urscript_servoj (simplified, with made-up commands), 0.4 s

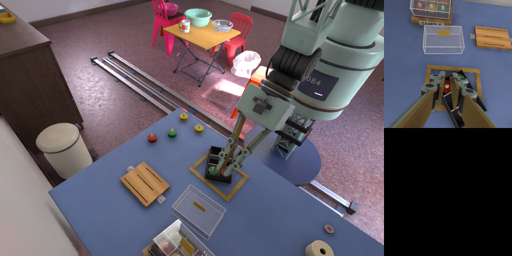R joints 3 52 139 1 -45 0, 714 -39 61, 56 -4 -83, -6 -100 0, 15. Torso joints 156. Camera 1066 104 588, -54 -44 -72, -68 73 6
servoj([0.0527, 0.9035, 2.4225, 0.0102, -0.7785, -0.0053])
rq_move(234)
set_torso([0.156])

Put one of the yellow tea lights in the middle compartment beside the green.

servoj([0.1222, 0.8552, 2.4622, -0.0279, -0.7696, -0.0188])
rq_move(223)
